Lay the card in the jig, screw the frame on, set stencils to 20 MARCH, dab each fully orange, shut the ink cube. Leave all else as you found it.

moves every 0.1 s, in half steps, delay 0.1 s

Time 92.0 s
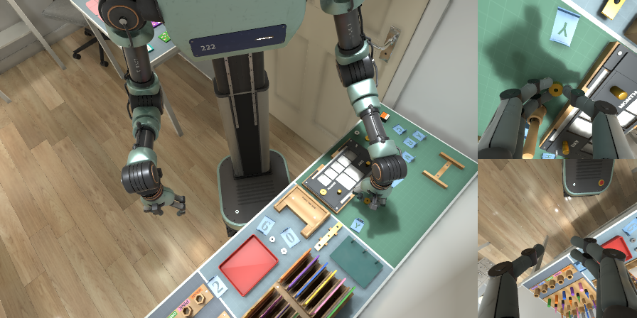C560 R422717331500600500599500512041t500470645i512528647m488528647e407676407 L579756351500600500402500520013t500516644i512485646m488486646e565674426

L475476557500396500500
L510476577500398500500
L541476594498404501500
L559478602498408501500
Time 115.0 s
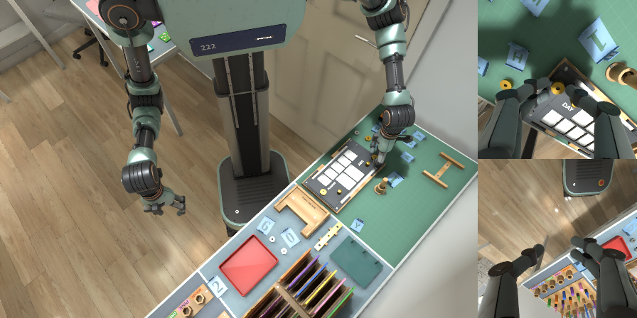C560 R422717331500600500599500512041t500470645i512528647m488528647e408676406 L598755391500600500483500401023t500521645i512480646m488481646e589652457

L496506501i500504500
L498502501499508498500t500502500i500504500m500504500
L499500503499544498500t500502500i500504500m500504500
L499500503500584500500i500504500m500504500
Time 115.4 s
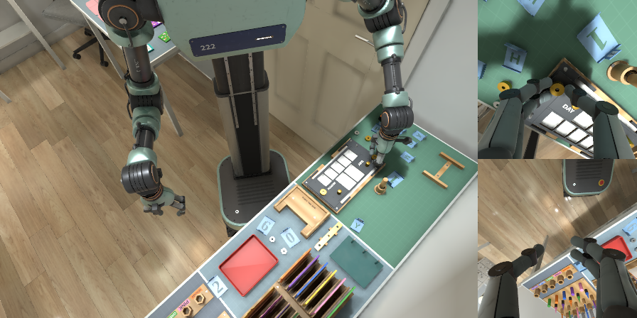C560 R422717330500600500599500512041t500470645i512528647m488528647e408676406 L598756391501600500470500405018t500520645i512485646m488485646e588653457

L498498501500602500500i500504500m500504500
L500498500500606500500i500499500m500504500
L498498501500604500500t500499500i500501499m500501500
L497498499500606500500t500495499i500505498m500502499
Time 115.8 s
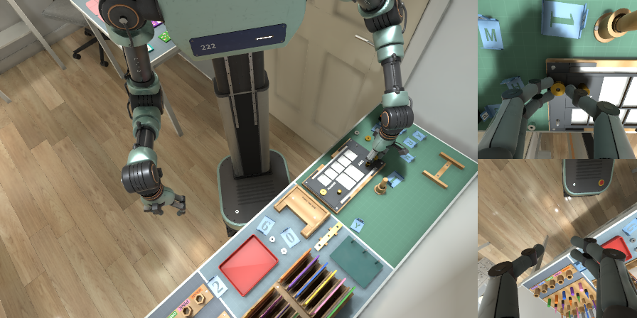C560 R422717331500600500599500512041t500470645i512528647m488528647e408676406 L598756392500600500411500454017t500521645i512485647m488489647e588653457

L497498499500604500500t500491497i500508497m500505497
L497498499500604500500t500490497i500510497m500506497
L497498499500608500500t500491497i500510497m500507497
L497498499500608500500
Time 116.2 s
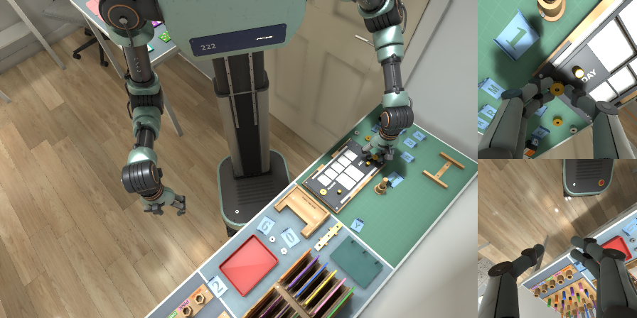C560 R422717331500600500599500512041t500470645i512528647m488528647e408676406 L598757392500600500404500529012t500517645i512486647m488489646e588653457

L497498499500608500500
L497498499500606500500
L496498499500604500500
L496498499500606500500
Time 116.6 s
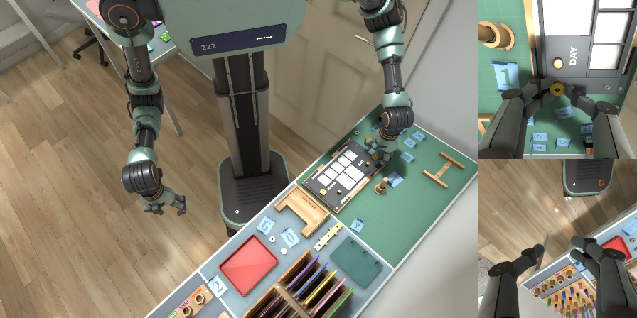C560 R422717331500600500599500512041t500470645i512528647m488528647e408676406 L598757391501600500454500589012t500518645i512486647m488489646e588653456

L496498501500606500500
L494498502500600500500
L494498502500562500500
hold
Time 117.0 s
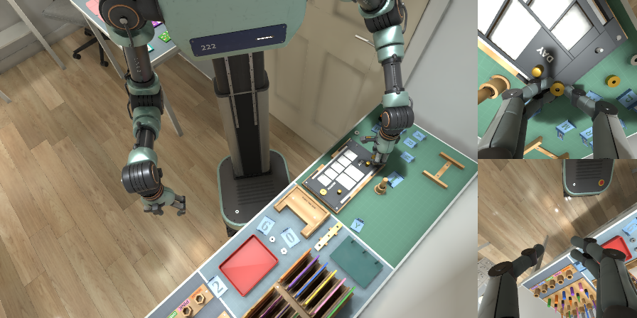C560 R422717330500600500599500512041t500470645i512528647m488528647e408676406 L598757391501600499518501598012t500518645i512487647m488490646e588653456

L495498504500504500500
hold
hold
L495492504t500494498i500507498m500504499
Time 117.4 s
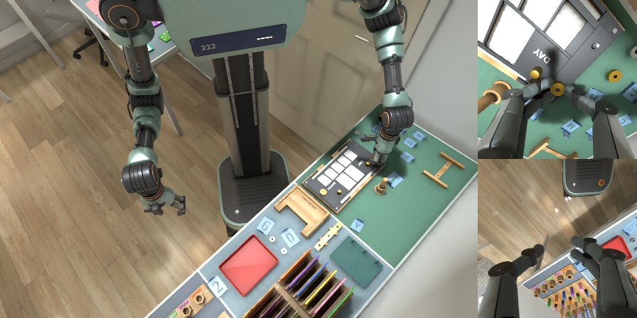C560 R422717330500600500599500512041t500470645i512528647m488528647e408676406 L598757391501600499520501598012t500518645i512487647m488490646e588653457

L495488504503490501500t500498499i500502499m500501499
L494488502501454502500t500501500i500499500m500499500
L494490502500416500500t500502500i500498499m500499499
L497494503500398500500t500503500i500497500m500498500
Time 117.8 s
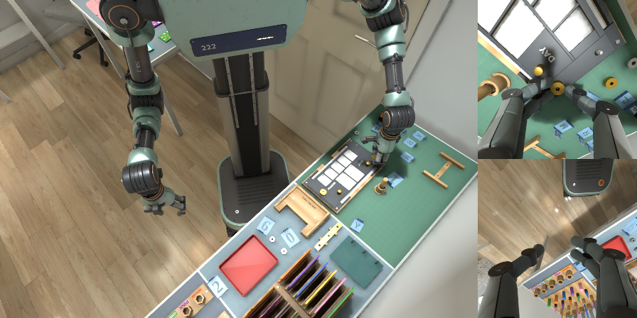C560 R422717330500600500599500512041t500470645i512528647m488528647e408676406 L598755391500600500489500599016t500520645i512485647m488487646e589652457

L499498504500392500500i500497500m500498499
L499498504500394500500t500501500
L499500503500394500500t500499500
L500500500500394500500t500498500i500499500
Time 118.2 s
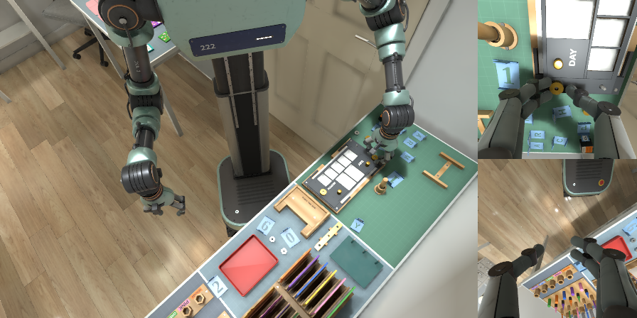C560 R422717330500600500599500512041t500470645i512528647m488528647e407676406 L598755391500600500421500562020t500521645i512483647m488485645e589652457

L500498500500392500500
L499498503500396500500i500497500m500497501
L499498503500394500500t500501500m500496501
L499498503500394500500m500496501
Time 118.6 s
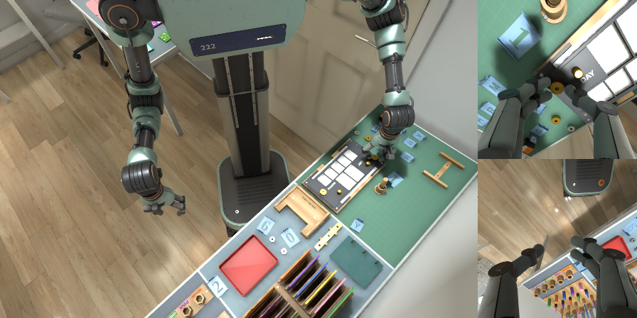C560 R422717330500600500599500512041t500470645i512528647m488528647e408676406 L598755391500600500401500487021t500520645i512481647m488483646e589652457

L498498501500396500500
L498498501500396500500m500498500
L498498501499396498500
L499498503499394498500m500499500
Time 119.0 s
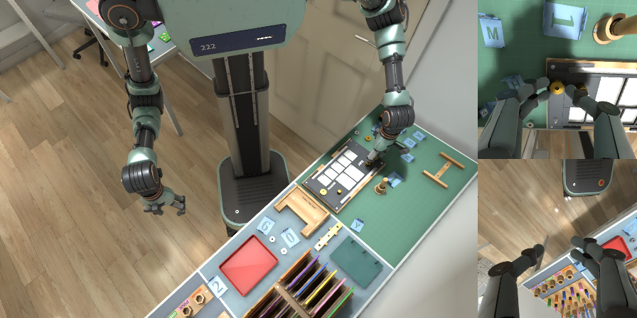C560 R422717330500600500599500512041t500470645i512528647m488528647e408676406 L598755391500600500440500420024t500521645i512480647m488480646e589652457

L499498503500402500500
L499498503500436500500
L500498500500476500500
hold
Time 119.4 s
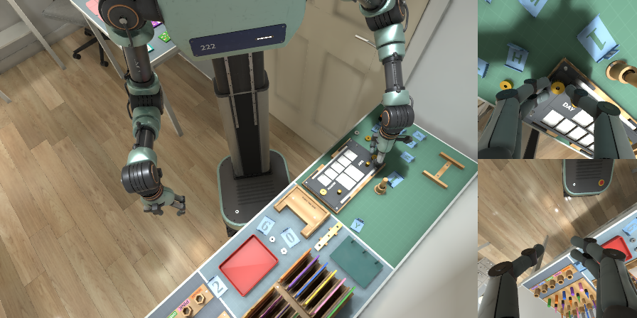C560 R422717331500600500599500512041t500470645i512528647m488528647e408676406 L598755391500600500483500401024t500521645i512480647m488480646e589652457

hold
L499504503t500497500i500505500m500503500
L499508503t500496500m500504500
Li500505500m500504500
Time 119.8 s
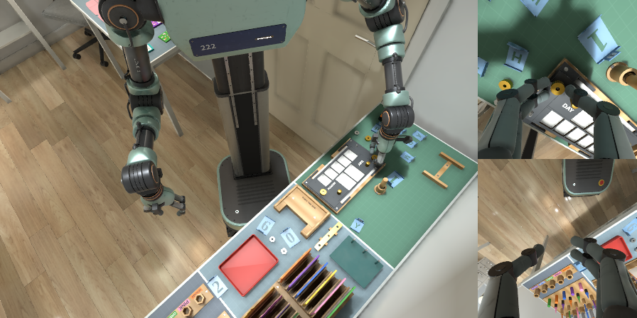C560 R422717330500600500599500512041t500470645i512528647m488528647e408676406 L598756391500600500483500401020t500520645i512483647m488482646e589653456

L499502503500508500500t500501500i500505500m500504500
L499500503500544500500i500505500m500504500
L499500503500584500500i500505500m500504500
L498498501500602500500i500501499m500504500
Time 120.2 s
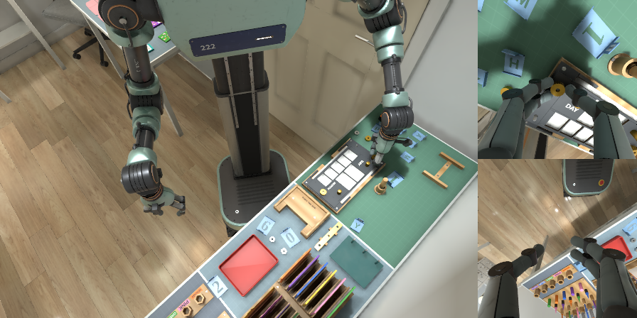C560 R422717330500600500599500512041t500470645i512528647m488528647e408676406 L598757391500600500453500412017t500521645i512486647m488486646e588653456

L498498501500606500500m500504500
L498498501500606500500t500499500i500503499m500500499
L497498499500606500500t500496499i500507498m500502499
L497498497498604501500t500494499m500502499
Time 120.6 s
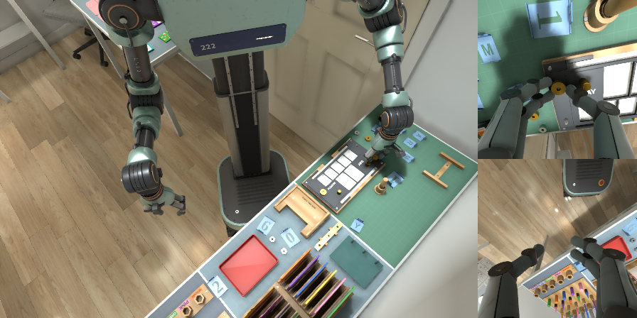C560 R422717331500600500599500512041t500470645i512528647m488528647e408676406 L598756392501600501404501471018t500521645i512481649m488489646e588653457

L496498495498608501500t500494498i500513496
L494498489499606503500t500494498m500502499
L497498497500496500500t500495498i500517495m500502499
Lt500496498i500519494m500503499
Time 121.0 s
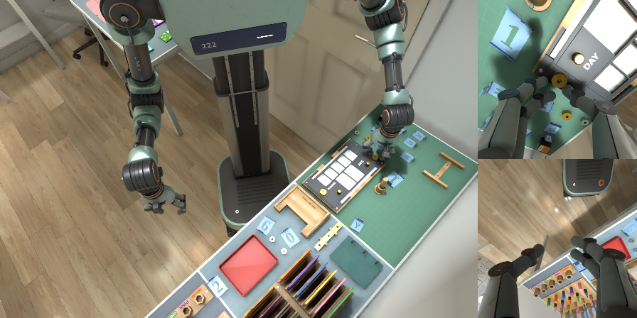C560 R422716331500600500599500512041t500470645i512528647m488528647e408676406 L600757395501600502402501518012t500515644i512480649m488491645e589652457

Lt500495498i500517494m500503499
Lt500494498i500514495m500504499
Li500516494
hold
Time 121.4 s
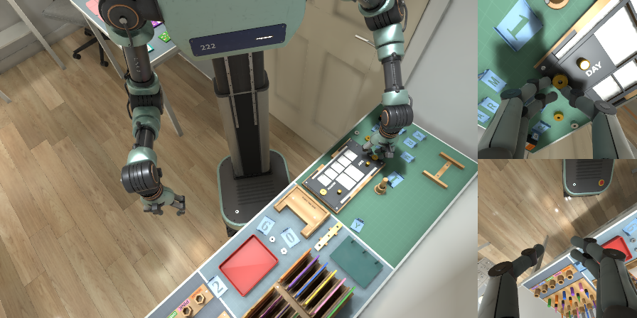C560 R422717331500600500599500512041t500470645i512528647m488528647e407676406 L599757395502600503400502508007t500513643i512482648m488495644e589652457

hold
Li500516495
hold
hold
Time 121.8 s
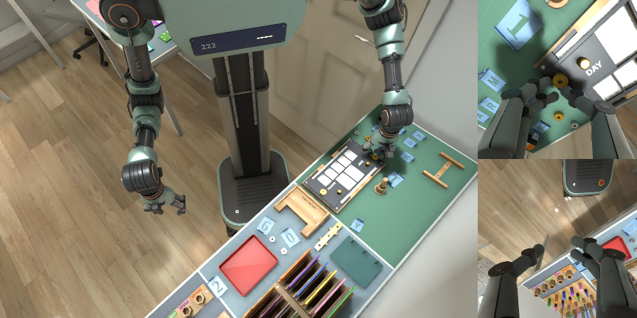C560 R422717331500600500599500512041t500470645i512528647m488528647e408676406 L599757395502600503400501508006t500513643i512483649m488496644e589652457

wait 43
L497498499500500500500
hold
hold
Lt500498499i500512495
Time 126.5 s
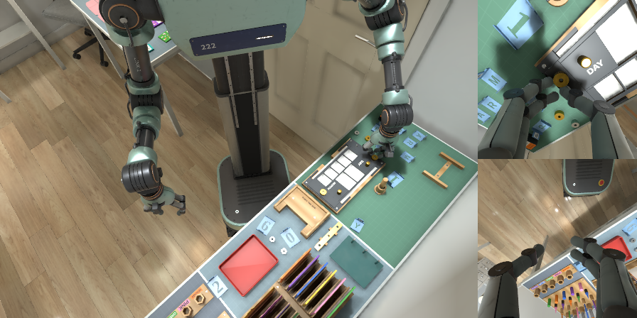C560 R422717331500600500599500512041t500470645i512528647m488528647e408676406 L600757395502600503400502508003t500511642i512486648m488496644e589652457

L498498501500500500500
hold
hold
hold
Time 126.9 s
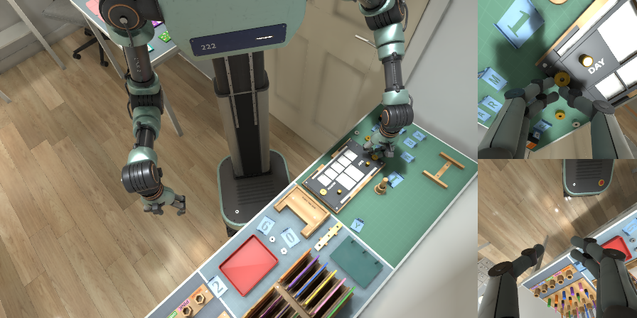C560 R422717331500600500599500512041t500470645i512528647m488528647e408676406 L600757396502600504400502508000t500510642i512489647m488496644e589652457

hold
Lt500501501i500507497m500498501
Lt500506502i500499499m500491502
Lt500511504i500492500m500485503
Lt500511503i500490500m500485502
Lt500509502i500490500
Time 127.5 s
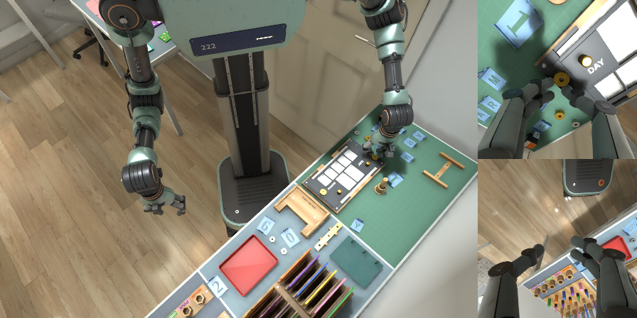C560 R422717331500600500599500512041t500470645i512528647m488528647e408676406 L599757395502600503400502508017t500518645i512484647m488484646e589652457

Lt500507501i500494500
Lt500505501i500498500
Lt500504501
L496496495
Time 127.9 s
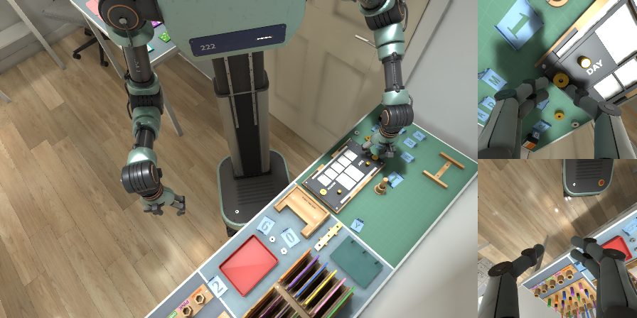C560 R422717331500600500599500512041t500470645i512528647m488528647e408676406 L600757395502600503400502508027t500522645i512478647m488479646e589652457

L493490486496498501500
L490486478494498502500t500501500
L490488478493500505500t500499500
L494494483495474504500t500498499
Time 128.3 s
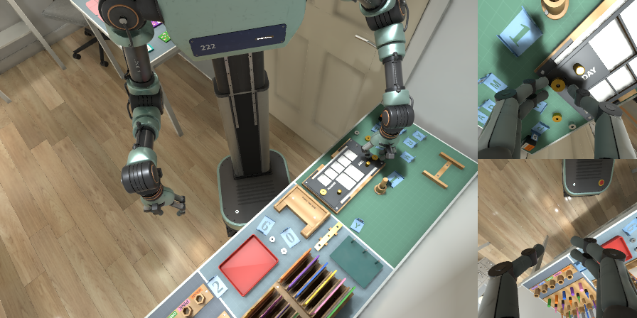C560 R422717330500600500599500512041t500470645i512528647m488528647e408676406 L598755391500600500400500507029t500525646i512478647m488479646e590652457

L498496494496436501500
L498498501498410501500
L499498503501404502500
L498498501501404502500
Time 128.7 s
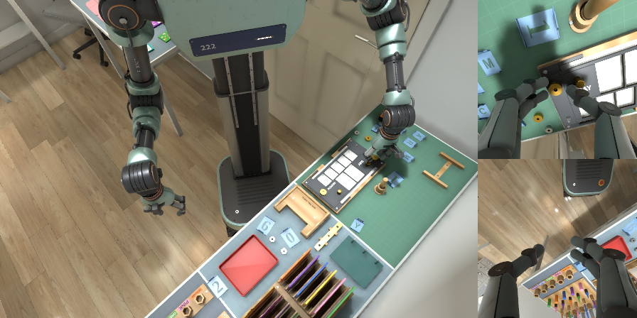C560 R422717331500600500599500512041t500470645i512528647m488528647e408676406 L598754390499600499413499450026t500522645i512478647m488479646e590652457

L499498498500402500500t500501501
L497500499500400500500
L498500501501400502500t500501501
L499498503501426502500
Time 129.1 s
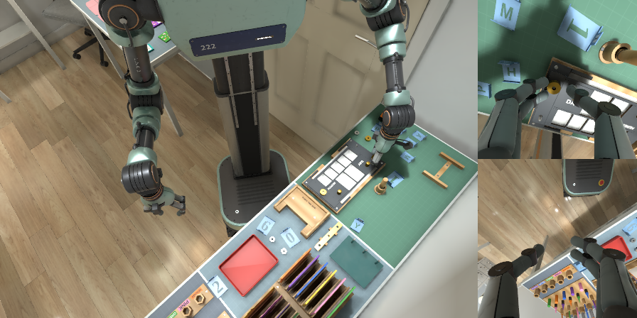C560 R422717330500600500599500512041t500470645i512528647m488528647e408676406 L598754390499600499469498405027t500523646i512478647m488479646e590652457

L499498503500468500500
L499498503
L499498503500500500500
Lt500498500i500501500
L499502503t500494500i500505500m500505500
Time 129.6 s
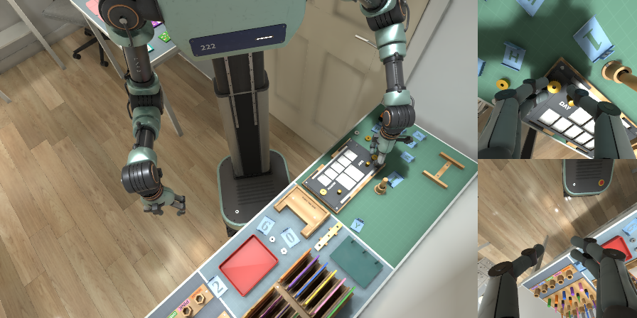C560 R422717331500600500599500512041t500470645i512528647m488528647e408676406 L598754390499600499483498402027t500523646i512478647m488479646e590652457

L500510506502500499500
L500510506t500494500i500505500
L501504502t500494500i500505500m500505500
L500500500500528500500t500499500i500505500m500505500
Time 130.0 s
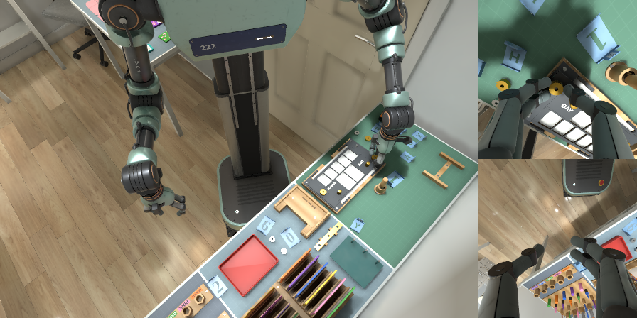C560 R422717330500600500599500512041t500470645i512528647m488528647e408676406 L598756391499600499483499401017t500517646i512483647m488483646e589653456

L499500503499570498500t500498499i500501500m500501500
L499500503499598498500t500494497i500504498m500503498
L500500500500606500500t500489496i500506497m500505498
L500498500500606500500t500487495i500508496m500507497
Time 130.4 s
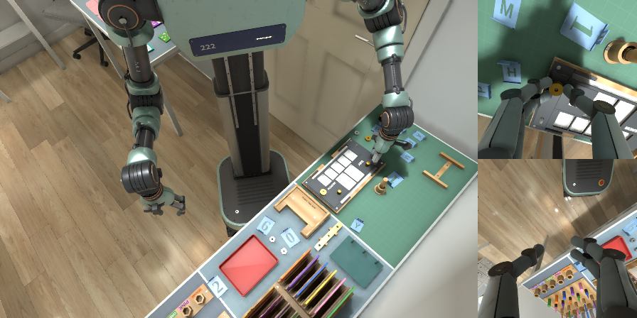C560 R422717331500600500599500512041t500470645i512528647m488528647e408676406 L598756391500600500435500424014t500516646i512484647m488484646e588653456

L501498502500606500500i500508497
L503498501499606498500
L502498499499608498500
L502498499497608499500
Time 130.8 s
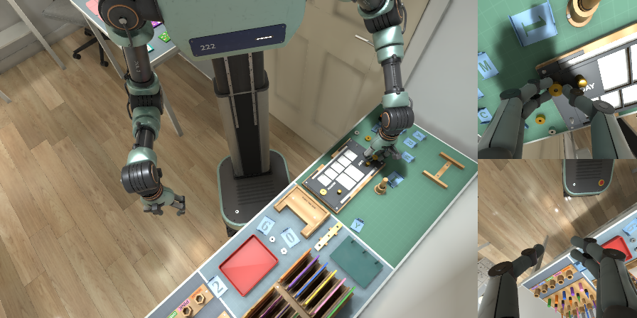C560 R422717331500600500599500512041t500470645i512528647m488528647e408676406 L598756391500600500400500492013t500515646i512485646m488485646e588653456

L502498499498606501500
L501498497500608500500
L501498496499606498500
L501498496497606499500
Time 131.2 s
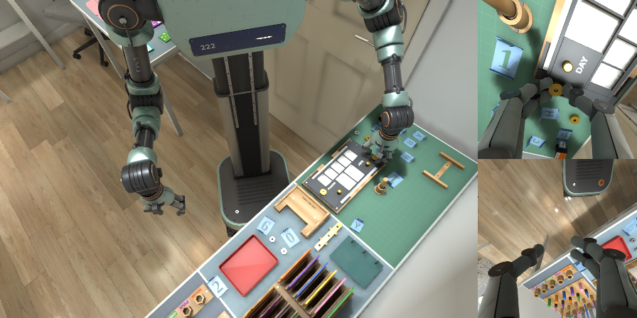C560 R422717331500600500599500512041t500470645i512528647m488528647e408676406 L598756391500600500424500565013t500515646i512485646m488485646e588653456

L501498496498606501500
L501498496500606500500
L500496494499606498500
L498496494497578499500
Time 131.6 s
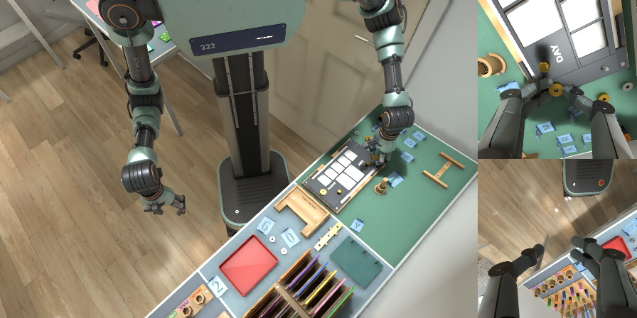C560 R422717331500600500599500512041t500470645i512528647m488528647e408676406 L598756392500600500503500600013t500516646i512485646m488485646e588653456

L498498494498536501500
hold
hold
L496492495t500492497i500505499m500504499
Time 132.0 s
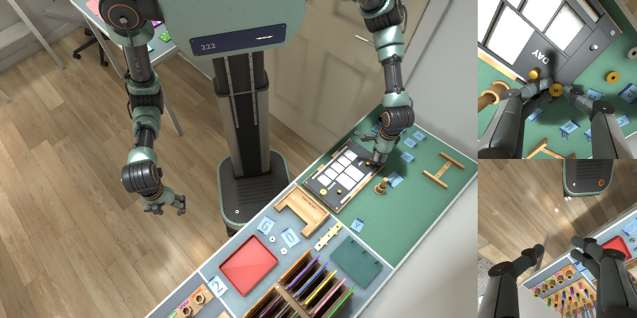C560 R422717331500600500599500512041t500470645i512528647m488528647e408676406 L598756392500600500519500598013t500515646i512485646m488485646e589653456

L496488495498492501500t500498499i500501499m500501499
L498488494498458501500t500501500i500499500m500499500
L498490494500420500500t500502500i500498500m500498500
L497494497500402500500t500502499i500496500m500496500
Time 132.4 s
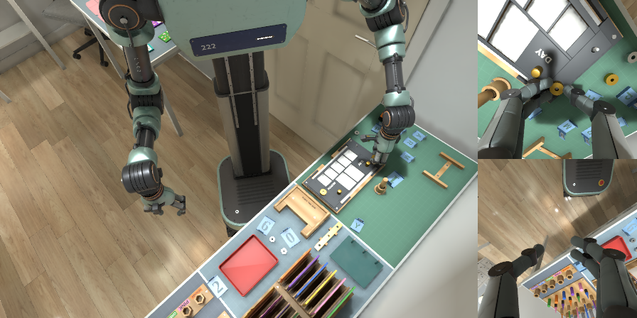C560 R422717331500600500599500512041t500470645i512528647m488528647e408676406 L598755391500600500499500600016t500519646i512485646m488485646e590652456

L497496499500400500500m500497500
L498498501500398500500t500501499
L498498501500400500500
L499500503500400500500t500501500
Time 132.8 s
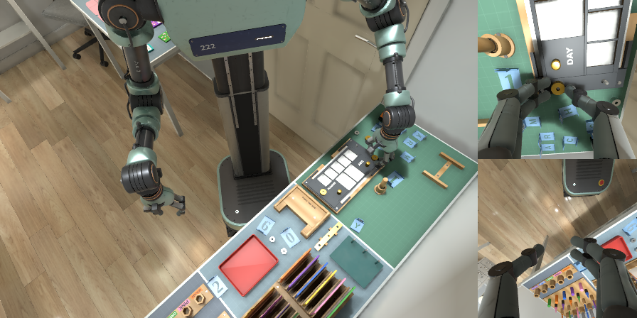C560 R422717330500600500599500512041t500470645i512528647m488528647e408676406 L598755391500600500431500572021t500520645i512481646m488482646e589652456

L499498503500402500500i500499500m500499500
L499498503500400500500
L499498503500402500500
L501498502500400500500m500499500
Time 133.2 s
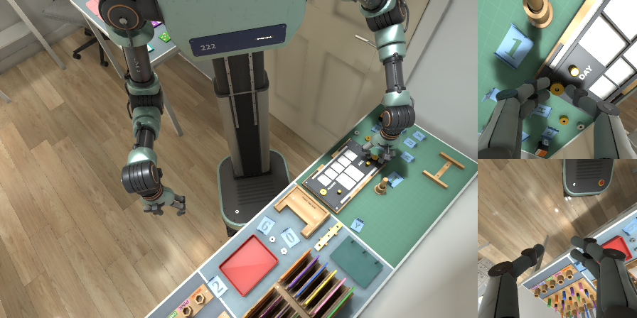C560 R422717330500600500599500512041t500470645i512528647m488528647e408676406 L598755391500600500400500507023t500521645i512481646m488481646e589652456

L500498500500400500500
L498498501500402500500
L498498501500402500500
L499498503500402500500
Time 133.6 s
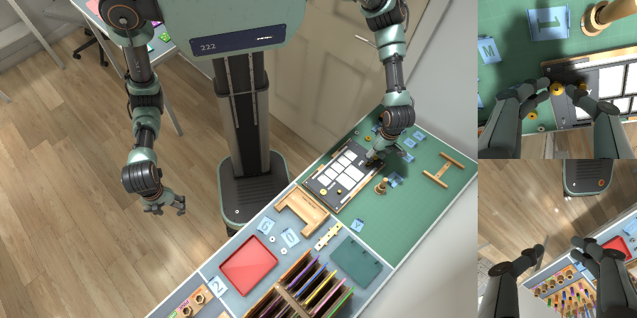C560 R422717330500600500599500512041t500470645i512528647m488528647e408676406 L598755391500600500422500437023t500521645i512480646m488480646e589652456

L499498503500408500500
L499498503500442500500
L498498501500478500500
hold
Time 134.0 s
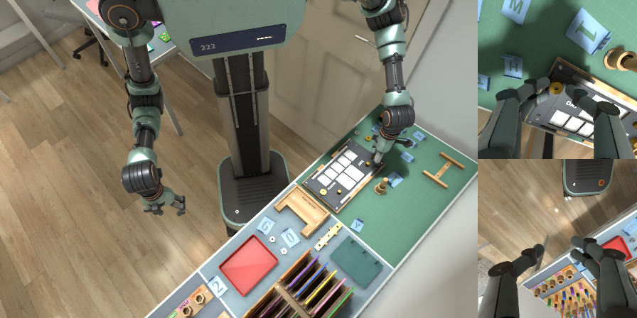C560 R422717331500600500599500512041t500470645i512528647m488528647e408676406 L598755391500600500465500406023t500521645i512480646m488480646e590652457

hold
L501504502t500496500i500503500m500503500
L499508504i500504500
L499506503t500495500m500503500
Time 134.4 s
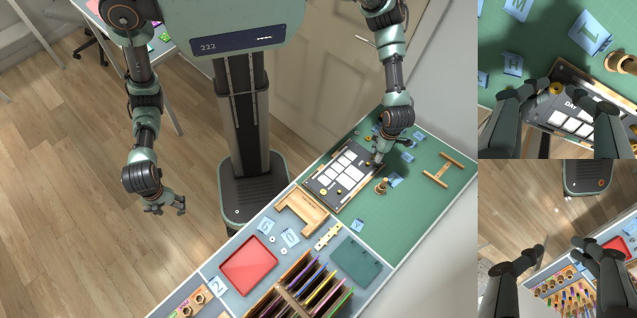C560 R422717330500600500599500512041t500470645i512528647m488528647e408676406 L598756391500600500466500406021t500519645i512481646m488481646e589653456

L498502501500508500500t500501500i500504500m500503500
L499500503500540500500t500501500i500504501m500503501
L499498503500574500500i500499501m500503501
L499498503500592500500m500504500
